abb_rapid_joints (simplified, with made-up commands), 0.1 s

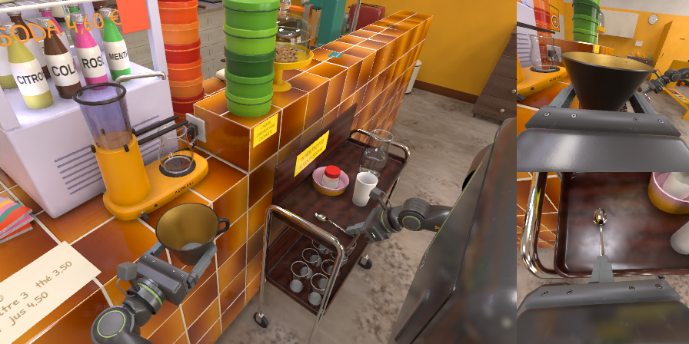R joints -35 37 109 -148 31 3, 306 -428 758, 64 1 -77, 2 -100 0, 0. L joints 17 -1 78 91 -75 97, 531 -2 940, 17 -98 4, -98 -17 6, 93. Torso joints 759. Camera 181 255 1472, 45 -64 -62, -79 -61 4
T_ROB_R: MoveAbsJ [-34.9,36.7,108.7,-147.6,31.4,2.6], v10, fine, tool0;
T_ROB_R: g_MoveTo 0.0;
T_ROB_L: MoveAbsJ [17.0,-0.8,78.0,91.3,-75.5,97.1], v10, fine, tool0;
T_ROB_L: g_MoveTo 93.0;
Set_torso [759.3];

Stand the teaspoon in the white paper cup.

T_ROB_R: MoveAbsJ [-34.6,37.7,110.1,-148.2,32.6,4.5], v80, fine, tool0;
T_ROB_R: g_MoveTo 30.0;
T_ROB_L: MoveAbsJ [17.0,-0.7,78.1,91.4,-75.4,97.1], v20, fine, tool0;
T_ROB_L: g_MoveTo 84.3;
